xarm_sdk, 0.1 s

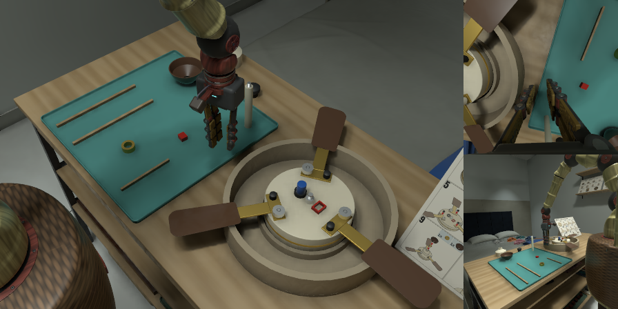R 565 68 96, 0 -1 -100, -38 92 -1, 28. Base. Camera 135 -542 868, 40 54 -74, 79 -61 -1
arm.set_servo_cartesian([565.1, 67.6, 96.5, -179.4, 0.0, -157.6])
arm.set_gripper_position(180)
base.move(0.0, 0.0, 0.0)

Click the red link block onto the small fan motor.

arm.set_servo_cartesian([553.2, 116.1, 84.7, -180.1, 0.0, -132.8])
base.move(0.0, -0.2, 0.0)
